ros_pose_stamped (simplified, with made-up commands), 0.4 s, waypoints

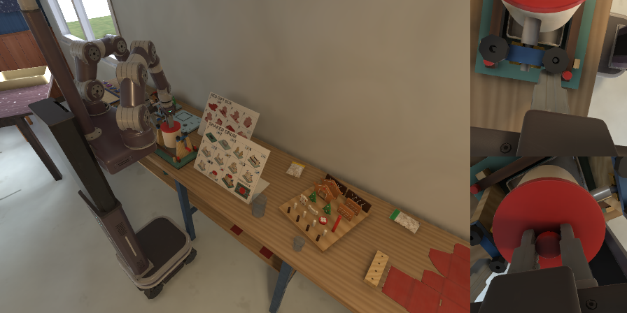R 366 58 210, -2 0 -100, -26 -97 0, 26. L 340 179 166, 0 -42 -91, -100 0 0, 0. Base. Camera -293 -1010 993, 57 49 -65, 65 -76 0
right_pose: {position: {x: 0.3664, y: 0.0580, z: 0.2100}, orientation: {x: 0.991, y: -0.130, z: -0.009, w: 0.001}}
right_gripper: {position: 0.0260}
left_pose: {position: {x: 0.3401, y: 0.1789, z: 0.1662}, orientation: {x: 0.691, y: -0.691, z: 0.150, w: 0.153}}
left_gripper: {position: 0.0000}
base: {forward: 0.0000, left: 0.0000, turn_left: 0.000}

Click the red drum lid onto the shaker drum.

right_pose: {position: {x: 0.3642, y: 0.0591, z: 0.1976}, orientation: {x: 0.991, y: -0.131, z: -0.012, w: 0.000}}
right_gripper: {position: 0.0164}
left_pose: {position: {x: 0.3396, y: 0.1778, z: 0.1666}, orientation: {x: 0.691, y: -0.690, z: 0.151, w: 0.156}}
base: {forward: 0.0000, left: -0.0001, turn_left: 0.000}
